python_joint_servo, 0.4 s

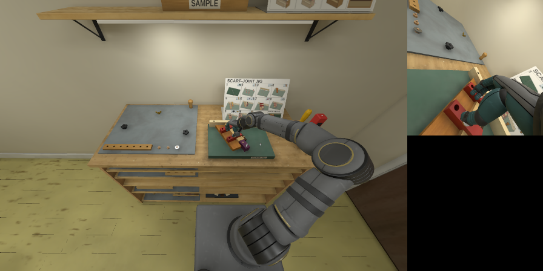R joints 62 44 68 106 -39 24 -13, 547 1 971, 5 0 -100, 87 50 4, 38, tips 13 14 105, 20 64 105, 5 64 106. Torso joints 574. Base. Head 0 49. Camera 18 158 1544, 66 0 -75, 0 -100 0
arm.servo_j([1.079, 0.774, 1.178, 1.842, -0.675, 0.424, -0.221])
arm.gripper.move(0.038)
arm.move_thumb(0.013, 0.014, 0.105)
arm.move_index(0.020, 0.064, 0.105)
arm.move_middle(0.005, 0.064, 0.106)
torso.move(0.574)
base.move(0.000, 0.000, 0.000)
head.move(0.000, 0.849)

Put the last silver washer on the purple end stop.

arm.servo_j([0.741, 0.584, 1.049, 1.890, -0.712, 0.355, 0.140])
arm.move_middle(0.005, 0.064, 0.105)
